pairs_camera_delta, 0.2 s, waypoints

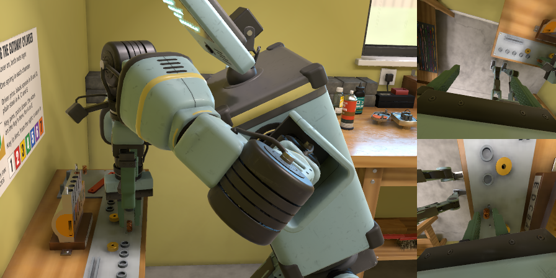R -197 203 1128, -4 94 34, -96 5 -27, 26. L -134 78 777, -5 94 34, -11 -34 93, 110. Base. Camera 608, 4 -94 -34

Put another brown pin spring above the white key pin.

R: position x=+0 y=+0 z=+0 rotation rx=-0.1 ry=+0.0 rz=+0.0 grip=-26 | L: position x=+0 y=+0 z=+0 | base forward=+0 left=+0 turn_left=+0.0
